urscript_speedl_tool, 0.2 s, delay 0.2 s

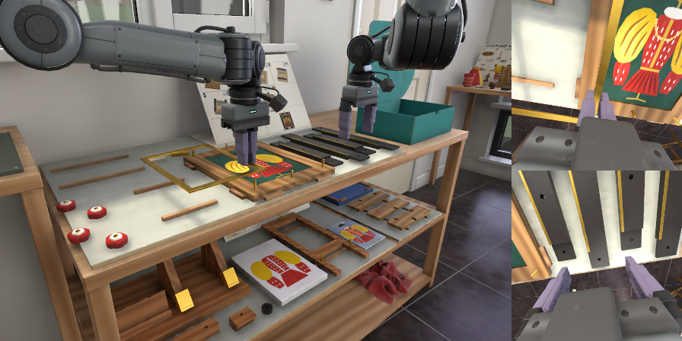R 273 234 892, 0 100 0, 79 0 62, 94. L -22 245 703, 0 100 0, 78 0 62, 11. Base. Camera 326, 0 36 93, 100 1 0

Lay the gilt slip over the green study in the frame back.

speedl(in_tool([0.000, 0.000, 0.000, 0.00, 0.00, 0.00]), a=5) # right
rq_move(0) # right
speedl(in_tool([0.000, 0.000, 0.000, 0.00, 0.00, 0.00]), a=5) # left
rq_move(255) # left
set_base([0.035, -0.034, 0.00])
